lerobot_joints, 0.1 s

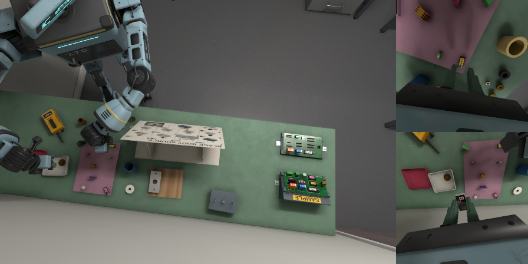R joints 122 37 -97 75 -81 94 -129, 581 -269 229, 0 -1 -100, 24 97 -1, 18. L joints 105 -3 -100 63 -88 80 -38, 521 -57 65, -1 0 -100, -97 25 1, 25. Torso joints 465. Base. Camera 869 298 1302, -22 7 -97, 30 95 0
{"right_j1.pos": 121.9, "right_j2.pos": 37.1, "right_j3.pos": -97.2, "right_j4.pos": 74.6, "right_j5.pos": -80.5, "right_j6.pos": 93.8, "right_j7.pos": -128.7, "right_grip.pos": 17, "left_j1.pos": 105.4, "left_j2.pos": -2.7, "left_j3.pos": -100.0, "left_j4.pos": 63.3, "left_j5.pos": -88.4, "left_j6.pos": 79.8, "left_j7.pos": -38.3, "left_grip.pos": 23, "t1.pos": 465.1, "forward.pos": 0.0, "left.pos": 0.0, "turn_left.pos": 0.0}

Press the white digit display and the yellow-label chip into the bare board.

{"right_j1.pos": 121.9, "right_j2.pos": 37.0, "right_j3.pos": -97.2, "right_j4.pos": 74.5, "right_j5.pos": -80.6, "right_j6.pos": 93.9, "right_j7.pos": -128.1, "right_grip.pos": 0, "left_j1.pos": 105.3, "left_j2.pos": -2.9, "left_j3.pos": -100.2, "left_j4.pos": 63.0, "left_j5.pos": -88.7, "left_j6.pos": 79.6, "left_j7.pos": -38.9, "left_grip.pos": 23, "t1.pos": 465.2, "forward.pos": 0.0, "left.pos": -0.1, "turn_left.pos": 0.0}
